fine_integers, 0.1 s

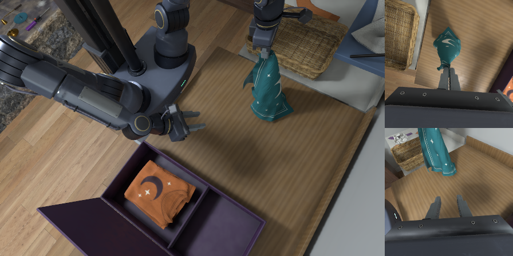R 398 -106 203, 41 67 -62, 84 -54 -3, 36. L 486 146 327, 10 3 -99, 23 -97 0, 2. Base. Camera 645 -331 944, -31 24 -92, 81 57 -13
39798,-10588,20281,-21896,-11803,-10369,3624,48582,14563,32656,-31015,-3531,-1599,214,0,0,0

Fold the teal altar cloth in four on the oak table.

39387,-10679,20103,-21580,-12058,-10474,3624,48572,13911,35655,-31004,-3537,-1946,264,-3,1,0
